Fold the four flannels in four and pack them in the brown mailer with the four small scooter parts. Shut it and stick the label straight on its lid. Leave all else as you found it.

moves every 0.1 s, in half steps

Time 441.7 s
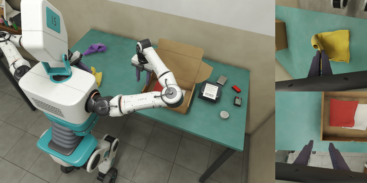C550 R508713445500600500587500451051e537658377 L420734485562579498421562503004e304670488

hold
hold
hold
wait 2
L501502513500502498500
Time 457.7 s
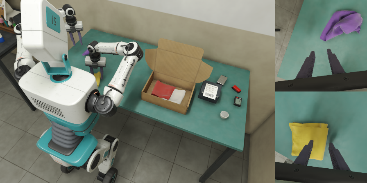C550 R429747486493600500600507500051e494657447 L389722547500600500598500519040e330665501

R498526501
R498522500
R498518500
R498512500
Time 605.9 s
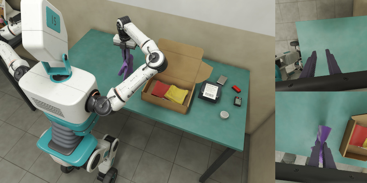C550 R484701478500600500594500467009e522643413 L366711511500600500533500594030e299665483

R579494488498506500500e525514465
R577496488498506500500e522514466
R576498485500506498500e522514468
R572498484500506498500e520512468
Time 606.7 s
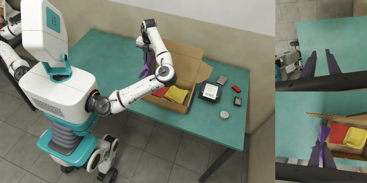C550 R516700470500600500592500460009e532650398 L366711511500600500533500594030e299666483

R559508475
R546510478
R535512484
R521514489
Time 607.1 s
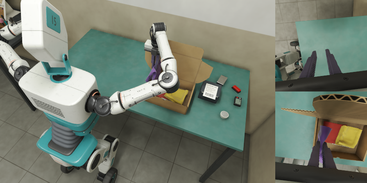C550 R527703465500600500592500460009e534654393 L366711511500600500533500594030e299666483

R512520495e503504488
R507528498
R504532499
R504540499
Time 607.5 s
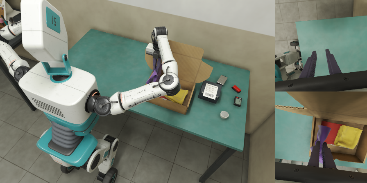C550 R529708464500600500592500460009e535656391 L366711511500600500533500594030e299666483

R502546499
R502550499
R500548498
R500532500
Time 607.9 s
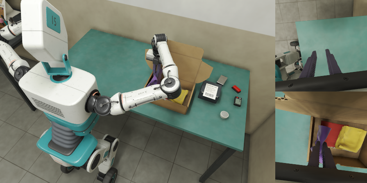C550 R529719464500600499592500460009e537660390 L366711511500600500533500594030e299666483

hold
hold
hold
hold
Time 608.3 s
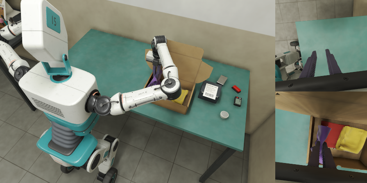C550 R529720464500600500592500460009e537661390 L366711511500600500533500594030e299666483

hold
hold
hold
hold
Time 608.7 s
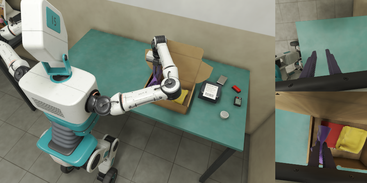C550 R529720464500600500592500460009e537661390 L366711511500600500533500594030e299666483

hold
R500510500
R500520500
R500524500
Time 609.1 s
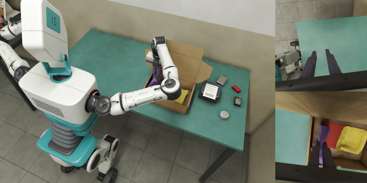C550 R529722464500600500592500460009e537661390 L366711511500600500533500594030e299666483

R500520500
R500518500
R500514500e501500496
R504510499e501500496
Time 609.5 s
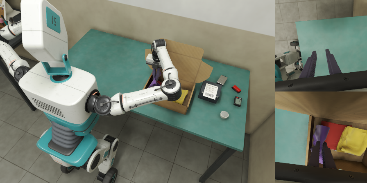C550 R529726464500600499592500460009e538663390 L366711511500600500533500594030e299666483

R509506496e501502494
R514506493e502504490
R518506492e502506490
R523506489e503508488
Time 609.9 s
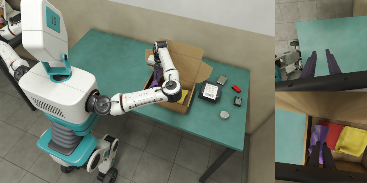C550 R532728463500600500592500460009e538663388 L366711511500600500533500594030e299665483

R528504488500500500500e501502486
R526504488e502502484
R523506489
R523508489
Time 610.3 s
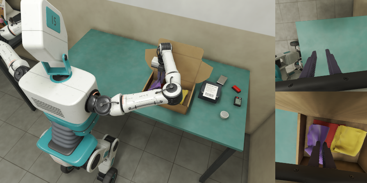C550 R537729460500600500592500460009e539664385 L366711511500600500533500594030e299665483

R523508491500502500500
R521510491
R518512492500502498500
R518512492
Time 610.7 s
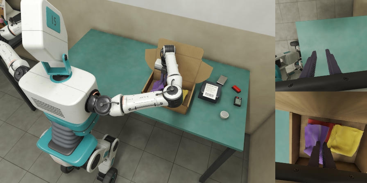C550 R542731458500600500591500459009e539666383 L366711511500600500533500594030e299666483

R520514493500502500500
R521516491
R518514492500502500500
R512508495
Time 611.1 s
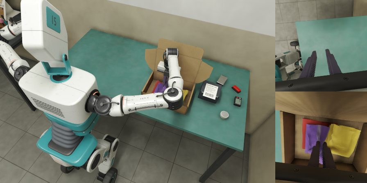C550 R546734457500600500590500457009e540668382 L366711511500600500533500594030e299666483

hold
hold
hold
hold
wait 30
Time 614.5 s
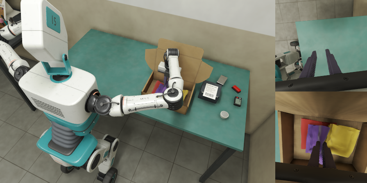C550 R547734456500600500590500457009e540668381 L366711511500600500533500594030e299665483

R507514498
R515528495
R518532494
R518528494
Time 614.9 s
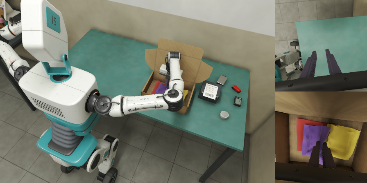C550 R550740455500600500590500457009e540670381 L366711511500600500533500594030e299666483

R518524494
R518520494
R517516496
R518512494500500500510
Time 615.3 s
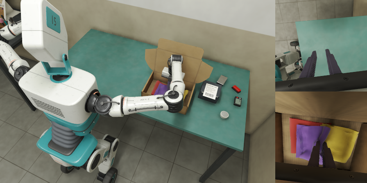C550 R554744454500600500590500457009e540671380 L366711511500600500533500594030e299666483

R518508492500500500509
R518506492500500500528
R518504492
R519504490500500500538
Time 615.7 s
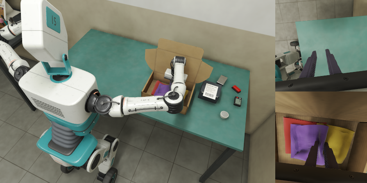C550 R558745452500600500590500457021e540672380 L366711511500600500533500594030e299666483

R516502492
R512502495
hold
R500498500
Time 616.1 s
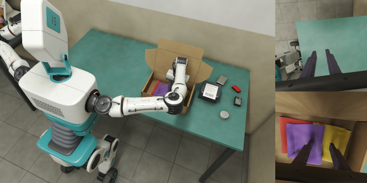C550 R560745451500600500590500457055e540673379 L366711511500600500533500594030e299666483

R500492500
R500484500
R500474500
R498466500
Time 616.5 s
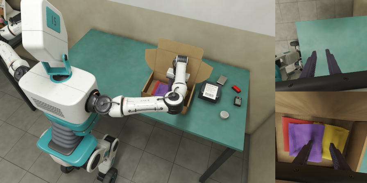C550 R560741451500600500590500457055e540672379 L366711511500600500533500594030e299666483

R498460500e498482501
R499456498
R500456498
R500460498
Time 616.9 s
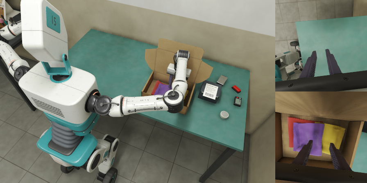C550 R559732451500600500590500457055e540669378 L366711511500600500533500594030e299665483

R496466499498502500500
R492468498500504500497
R488470497500506500500
R485472494
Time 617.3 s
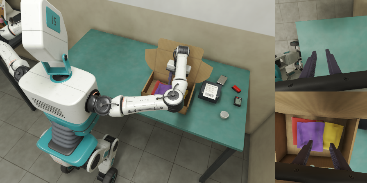C550 R557725450500600500589500454055e539667378 L366711511500600500533500594030e299665483

R482472496500504500500
R479472495500506500500
R477474494
R477476494500504500500
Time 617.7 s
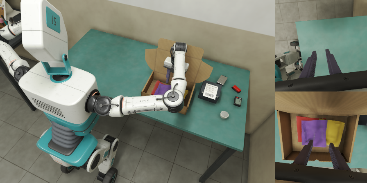C550 R553719449500600500588500452052e539666377 L366711511500600500533500594030e299665483

R484486496
R494494499500500502497
hold
hold
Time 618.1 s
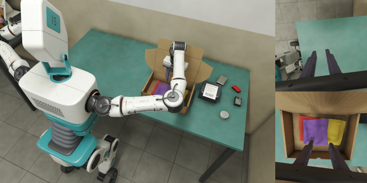C550 R551718449500600500587500451049e539666376 L366711511500600500533500594030e299665483

hold
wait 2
L497500477500502500500
L494500455500504500500
L492500447500504500500
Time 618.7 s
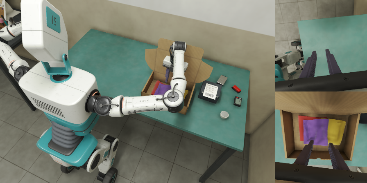C550 R551718449500600500587500451049e539666376 L365711507500600500535500594030e298666481

L492500447500504500500e484502482
L492500447500504500500e484498480
L492500447498504500500e489504485
L492500449498506501500e488508489
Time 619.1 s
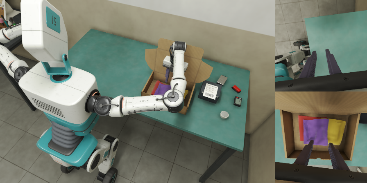C550 R551718449500600500587500451049e539666376 L363711495500600501538499593030e294667477

L493500451e490504489
L497500470498502500500
hold
L500500498
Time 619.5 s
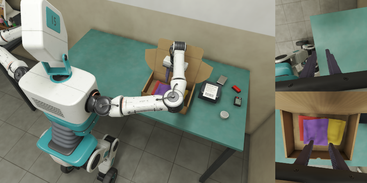C550 R551718449500600500587500451049e539666376 L362711488500600500540500592030e292668476

hold
L500500500
B498500496
B496500490
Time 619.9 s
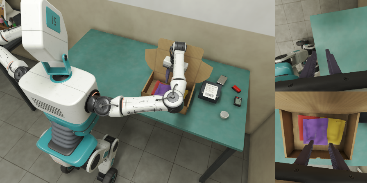C550 R552718447500600500587500450049e539666376 L363712488500600500540500592030e293668476

R500500498 B493500482
B490500475
R500500498 B487500467
R500500498500502500500 B485501460
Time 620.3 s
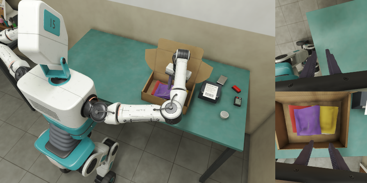C550 R554718430500600500582500443049e535666362 L369712487500600500548500588030e297668480

R500500498 L502500500 B483501454
B480501449
R500500498 B478501443
B476501437
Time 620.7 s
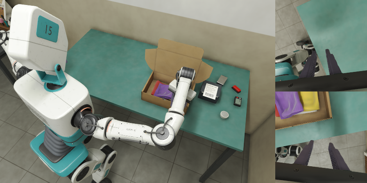C550 R554718397500600500571500430049e525666334 L381712483500600500562500579030e308668488

B474502432
B473502428
B471502425
L500500500500502500500 B470502422
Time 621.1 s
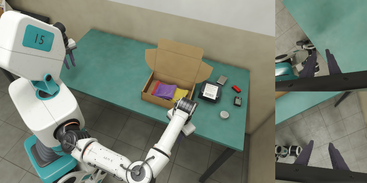C550 R544718353500600500554501416049e503666299 L395712476500600500578501563030e325668496

R499500498 B469502420
L500500500 B469503418
B469503417
R500498500498500500500 L500500500 B468502417
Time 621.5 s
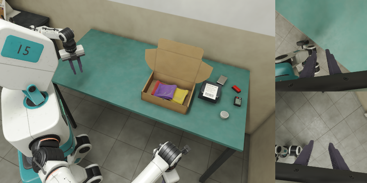C550 R523718307500600500531500405049e469666265 L409712463499600500591501541030e346668501

B468502417
R500500500 B469502418
B470503420
B471502423
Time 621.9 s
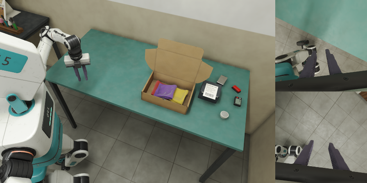C550 R491718268500600500507500400049e429666241 L419712448499600500598501517030e367668500

L500500500500500498500 B471502426
B473502429
B475502433
R501500502 B477501439
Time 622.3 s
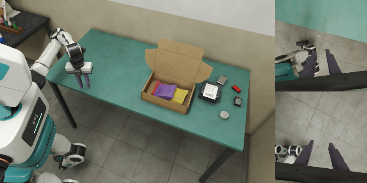C550 R456718243500600500486500401049e389666229 L424711433500600500600500496030e385668495

L500500502 B478501444
B480501449
B483501456
R502500500 B486500463
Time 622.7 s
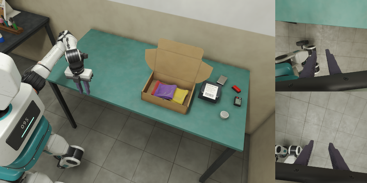C550 R430718229500600500471500404049e359666225 L426711423500600500598500481030e397668489

B489500469
R502500500 B491500476
B494500483
R503500503 L500500502500498500500 B496500491
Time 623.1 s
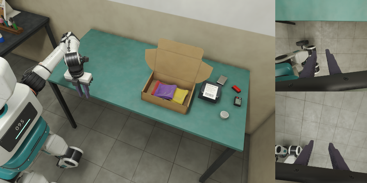C550 R417718225500600500465500406049e345666225 L426711418500600500597500475030e402668485

B500500497
B506500501
B514500501
B523500500
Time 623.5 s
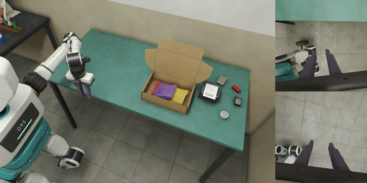C550 R421718224500600500465500406049e347666225 L430711417500600500597500476030e405668484

B530500500
B537500500
R500500500 B543500500
B549500500
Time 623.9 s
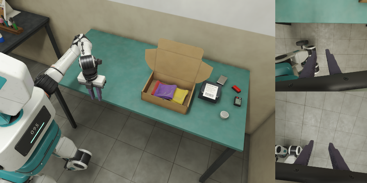C550 R438718220500600500465500406049e362666221 L446711413500600500597500476030e420668480

B555500500
B560500500
B563500500
B566500500
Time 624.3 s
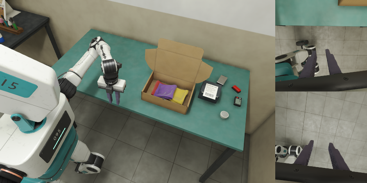C550 R464718213500600500465500406049e387666215 L472711406500600500597500476030e445668474

B568500501
B570500501
B571500500
B571500500
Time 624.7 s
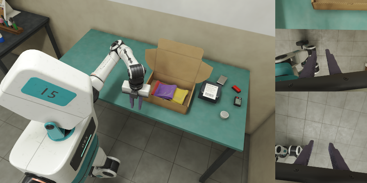C550 R494718205500600500465500406049e417666207 L502711398500600500597500476030e474668466

B569500500
B567500500
B564500500
B560500501
